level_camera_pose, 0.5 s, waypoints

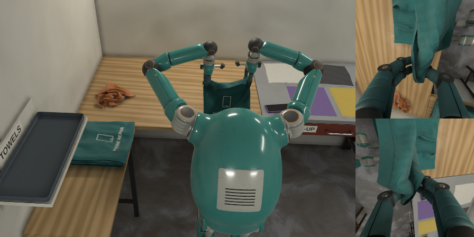R 376 1012 1560, 0 98 19, 4 -19 98, 0, tips 0 -9 146, 12 5 147, -12 5 147. L 161 1031 1574, 1 98 22, -4 22 -97, 2, tips 0 11 146, 12 -8 147, -12 -8 147. Base. Camera 2074, 0 63 78, 100 0 0
R594753640500598519504481598000t500500500i500500500m500500500 L540758644501598522496522403002t500500500i500500500m500500500 B500500500

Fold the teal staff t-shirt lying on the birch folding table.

R591751629500598519504481598000t500528483i500480489m500478488 L538757633501598522496522402000t500475486i500521490m500522489 B499500500
